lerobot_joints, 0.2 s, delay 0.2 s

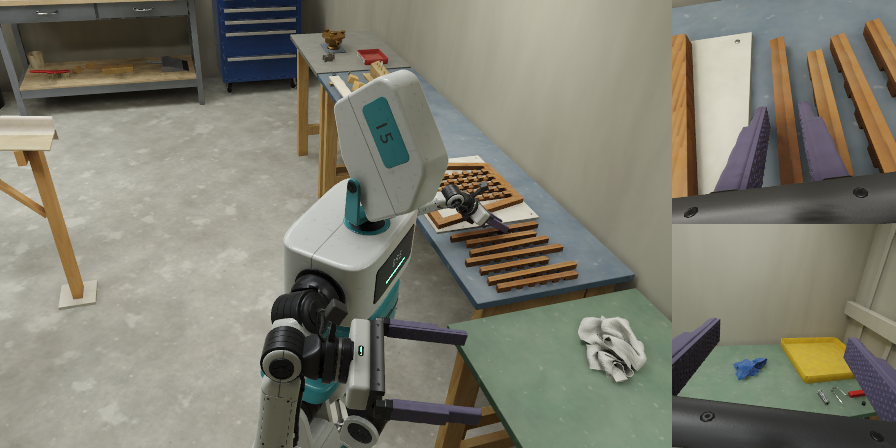R joints 34 56 46 128 -87 89 11, 392 -354 492, 90 43 -7, 43 -90 -1, 128. L joints -38 25 63 108 -139 49 6, 249 744 24, 57 59 -58, 72 -70 0, 30. Torso joints 383. Base. Camera 463 -918 1130, -37 72 -58, 88 48 4
{"right_j1.pos": 33.9, "right_j2.pos": 56.2, "right_j3.pos": 45.8, "right_j4.pos": 128.0, "right_j5.pos": -87.5, "right_j6.pos": 88.9, "right_j7.pos": 10.6, "right_grip.pos": 100, "left_j1.pos": -37.8, "left_j2.pos": 24.9, "left_j3.pos": 62.8, "left_j4.pos": 107.7, "left_j5.pos": -139.1, "left_j6.pos": 48.9, "left_j7.pos": 6.0, "left_grip.pos": 24, "t1.pos": 383.4, "forward.pos": 0.0, "left.pos": 0.0, "turn_left.pos": 0.0}

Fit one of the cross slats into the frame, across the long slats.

{"right_j1.pos": 33.9, "right_j2.pos": 56.2, "right_j3.pos": 45.8, "right_j4.pos": 128.0, "right_j5.pos": -87.5, "right_j6.pos": 88.9, "right_j7.pos": 10.6, "right_grip.pos": 100, "left_j1.pos": -37.7, "left_j2.pos": 24.8, "left_j3.pos": 62.5, "left_j4.pos": 107.4, "left_j5.pos": -139.2, "left_j6.pos": 48.8, "left_j7.pos": 5.9, "left_grip.pos": 24, "t1.pos": 383.4, "forward.pos": -0.1, "left.pos": 0.1, "turn_left.pos": 0.0}
